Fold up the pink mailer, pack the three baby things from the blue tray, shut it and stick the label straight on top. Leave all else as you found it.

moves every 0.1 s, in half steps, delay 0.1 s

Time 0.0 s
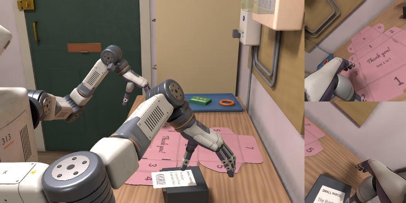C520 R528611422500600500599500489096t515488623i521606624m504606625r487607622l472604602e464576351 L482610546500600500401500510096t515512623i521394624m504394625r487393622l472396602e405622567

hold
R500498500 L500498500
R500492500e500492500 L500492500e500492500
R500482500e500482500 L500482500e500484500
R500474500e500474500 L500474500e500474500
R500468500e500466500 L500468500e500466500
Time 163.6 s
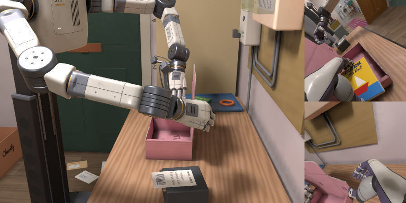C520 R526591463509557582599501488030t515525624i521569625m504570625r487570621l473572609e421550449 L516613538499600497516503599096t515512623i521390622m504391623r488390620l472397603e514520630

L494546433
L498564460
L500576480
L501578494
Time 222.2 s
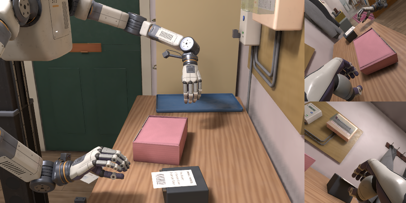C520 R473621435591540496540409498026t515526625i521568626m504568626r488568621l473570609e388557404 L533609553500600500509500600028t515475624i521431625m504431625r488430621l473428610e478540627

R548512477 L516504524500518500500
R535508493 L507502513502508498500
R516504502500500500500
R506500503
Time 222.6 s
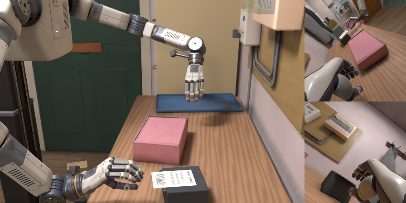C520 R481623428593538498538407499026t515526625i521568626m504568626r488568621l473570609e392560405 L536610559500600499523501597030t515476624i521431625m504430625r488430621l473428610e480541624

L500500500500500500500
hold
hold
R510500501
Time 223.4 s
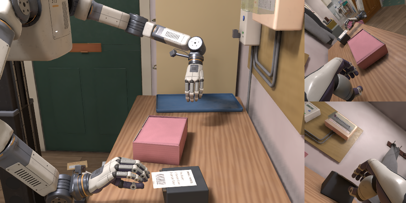C520 R487623429593538498538407499023t515529624i521566626m504567625r488566621l473568609e394561407 L536609559500600500523500597030t515476624i521431625m504430625r488430621l473428610e480540624

R530500501t500503500i500495500m500495500r500496500l500495500
R516500500t500504500i500494500m500495500r500496500l500495500
R508500501t500504500i500494500m500495500r500496500l500495500
Rt500504500i500494500m500495500r500496500l500494500
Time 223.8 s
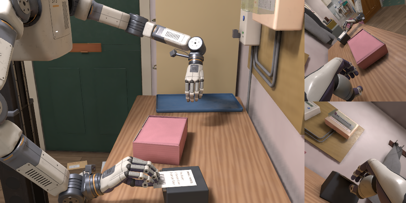C520 R494623429593538498538407499010t515535624i521559626m504560625r488561621l473562609e397563408 L536610559500600500523500597030t515476624i521431625m504430625r488430621l473428610e480540624

Rt500505500i500494500m500495500r500496500l500494500
Rt500505500i500499499m500495500r500496500l500494500
Rt500505500m500495500r500496500
Rt500504498i500494498m500499499r500491500l500494500
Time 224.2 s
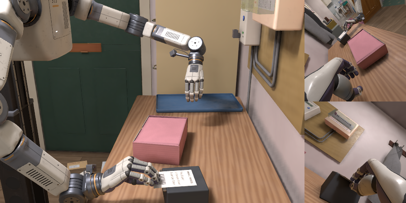C520 R494623429593538498537407499000t515539625i521554627m504555626r488556621l472555610e397563408 L536609559500600500523500597030t515476624i521431625m504430625r488430621l473428610e480540624

Rt501507497i500491498m500498498
Rt501508497r500498500
Rt501509497m500497499r500498499
Rm500498499
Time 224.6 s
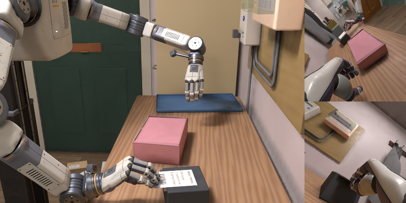C520 R494623430593537498537407499000t515539625i522552626m504554625r487551622l472549610e398563408 L536610559500600500523500597030t515476624i521431625m504430625r488430621l473428610e480540624

hold
Rr501497499
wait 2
R494498499
R490494499
R482488498
R472482497
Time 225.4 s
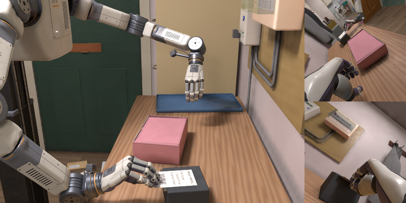C520 R494622429593537498537407499000t515540625i522552626m504553625r487551622l472549610e397563408 L536610559500600500523500597030t515476624i521431625m504430625r488430621l473428610e480540624

R460474498 L496498500
R458464498
R456456498
R456448500
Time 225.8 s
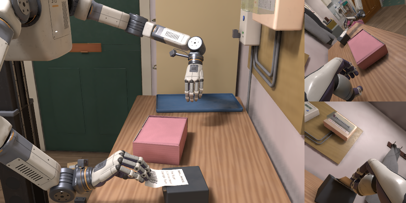C520 R487617429593538498538407499000t515541624i522552626m504553625r488549621l472549610e393557404 L536609559501600500524500597030t515476624i521431625m504430625r488430621l473428610e480540624

R460444514500502498500
R469444533500506498500
R486456561500510498500
R502466587500514498500
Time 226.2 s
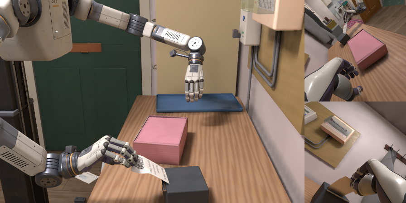C520 R479606432593537496537407498000t515541624i522552626m504553625r488548621l472549610e388548399 L536610559500600500523500597030t515476624i521431625m504430625r488430621l473428610e480541624

R516476606500518498500
R521478613498518498500e516578548
R523480617498518496500e520588560
R523480617500518496500e523594573
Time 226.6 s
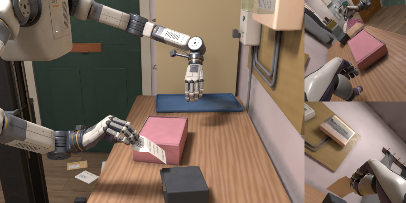C520 R480601448592537487536407495000t515541624i522552626m504553625r488548621l472549610e389558405 L536610559500600500523500597030t515476624i521431625m504430625r488430621l473428610e480540624

R523484615500518498500e524594585
R526488611500514498500
R526494607498510498500
R527500601500506500500
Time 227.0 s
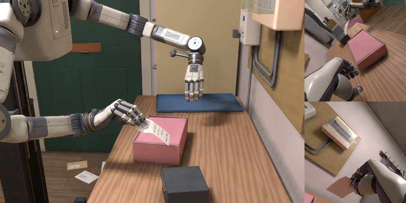C520 R485597474590535474533406490000t515541624i522552626m504553625r488548621l472549610e393577421 L536609559500600500523500597030t515476624i521431625m504430625r488430621l473428610e480540624

R527504597
R527506595500502500500
R527506593e536534582
R525506591e539528580
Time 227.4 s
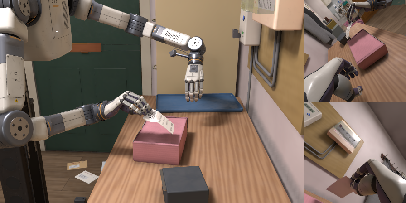C520 R491598494589534471532406489000t515541624i522552626m504553625r488548621l472549610e399588439 L536610559500600500523500597030t515476624i521431625m504430625r488430621l473428610e480540624

R523504579500500500500
R516504562
R511502535
R504502516
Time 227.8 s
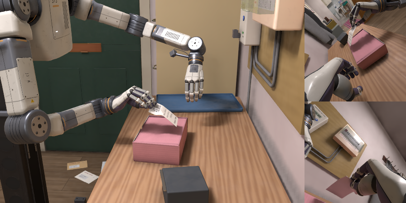C520 R495598510589534470532406489000t515541624i522552626m504553625r488548621l472549610e405593454 L536610559500600500523500597030t515476624i521431625m504430625r488430621l473428610e480541624

hold
hold
hold
hold
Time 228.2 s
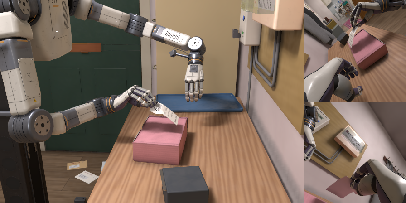C520 R496599512589534470532406489000t515541624i522552626m504553625r488548621l472549610e406593456 L536610559500600500523500597030t515476624i521431625m504430625r488430621l473428610e480540624

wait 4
R502510504500504502500 L492500481
R503524510499508506500 L480500458e505496492
R503536514499510506500 L464500430e507498487
R501542514499510506500 L458500416e510502479
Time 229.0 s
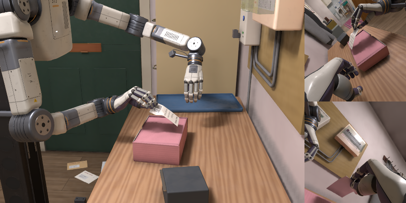C520 R496600513588535469533406489000t515541624i522552626m504553625r488548621l472549610e406594459 L535610556500600500523500597030t515476624i521431625m504430625r488430621l473428610e480540623

R495540510 L453500405e511506471
R489534505 L453500403e513506465
R486532503 L455506403e514508457
R486530503 L457514401e513512449
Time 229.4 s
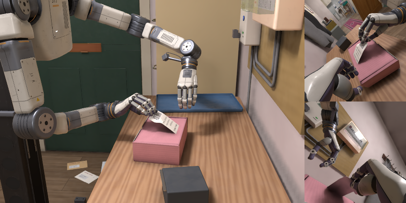C520 R495608515585537464535407487000t515541624i522552626m504553625r488548621l472549610e406595464 L527610539500600500523500597030t515476624i521431625m504430625r488430621l473428610e482541618

R490526503 L459518404e514514441
R492524503 L463524408e510516439
R494516501 L471526425e505518444
L479528444e500520456
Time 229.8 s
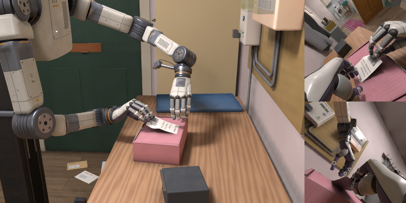C520 R493614515585538464535407487000t515541624i522552626m504553625r488548621l472549610e405595466 L517613517500600500524499597030t515476624i521431625m504430625r488430621l473428610e485544606

R500502500 L489528471e498516474
L497528490
L500524500
L500518502
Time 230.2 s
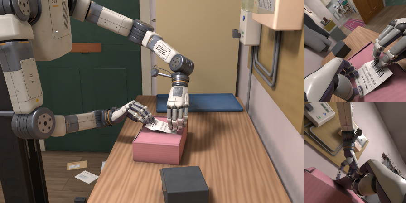C520 R492615515585538464535407487000t515541624i522552626m504553625r488548621l472549610e404595466 L515619509500600500523500597030t515476624i521431625m504430625r488430621l473428610e485547600

L500510500
hold
hold
Lt499499501
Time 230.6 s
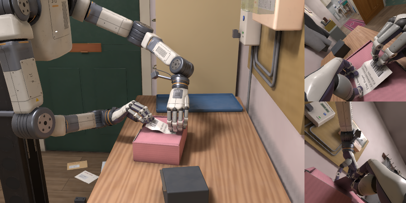C520 R492615515585538464535407487000t515541624i522552626m504553625r488548621l472549610e405595466 L515620509500600500523500597030t516476624i521431625m504431625r488430621l473428610e485548599

hold
hold
hold
hold
Rt500504499i499497499m500499500
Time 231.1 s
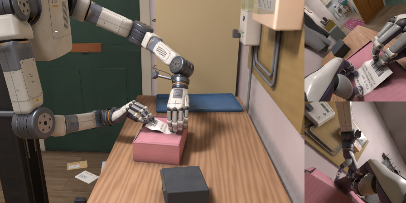C520 R492615515585538464535407487000t515541624i522552626m504553625r488548621l472549610e405595466 L515620509501600501523499597030t516476625i521431625m504431625r488430621l473428610e485548599

Rt501500500i500499500m500499500
R500498500t500498500i500502500m500502500r500502500l500502500 Lt498500499
R502498500t500496500i501507501m500505500r500505500l500505500
R504496498t500490500i500512500m500511500r500511500l499511500 L500510502498498502500
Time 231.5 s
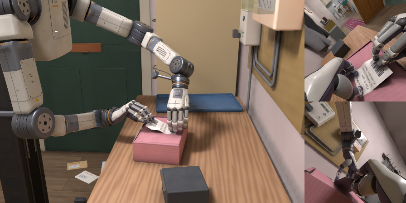C520 R492615515585538464535407487000t515538625i521552626m504554625r488550621l472550610e404595466 L515620509501600501523499597030t516476624i521431625m504431625r488430621l473428610e485548599

Rt500487499i500514499r500516501l499514501 L500510502t498499500
R504496498t500488499i499510499m500506500r500512500l500510500 L500510502500500500500t498499500
Rt500492499i500505499r500506500l501507499 Lt500497500i500501500
R502498500t500496500i500501500l501505499 Lt500493499i500503500m500502500
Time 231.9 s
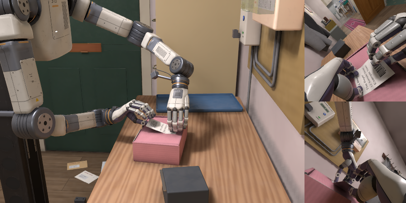C520 R493614515585538464535407487026t515525624i521565626m504565625r488565622l472564610e405595466 L515620509500600500523500597030t515476624i521431625m504431625r488430621l473428610e485548599

R500498500 Lt500491498i500504499
R494498501t500501500
R488498503 Lt500498500i500502500
R481498506t499503500 Lt500507502i500497501m500497501
